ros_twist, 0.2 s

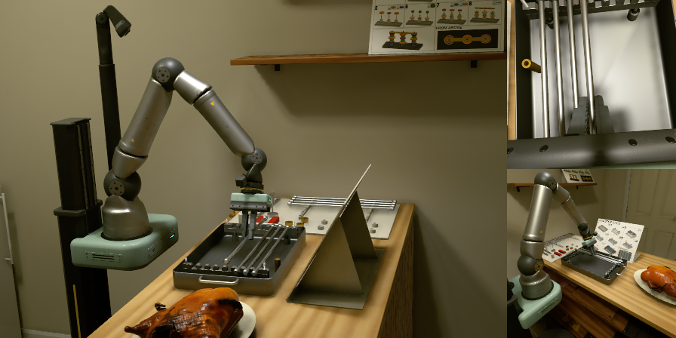R 471 -59 85, 1 -43 -91, -100 -3 0, 9. Base. Camera 1052 -1711 690, -31 92 -23, 95 31 -4

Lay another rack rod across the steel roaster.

twist: {linear: {x: -0.002, y: 0.000, z: -0.081}, angular: {x: 0.00, y: 0.00, z: 0.00}}
gripper: {position: 0.000}
cmd_vel: {linear: {x: 0.000, y: 0.000}, angular: {z: 0.00}}
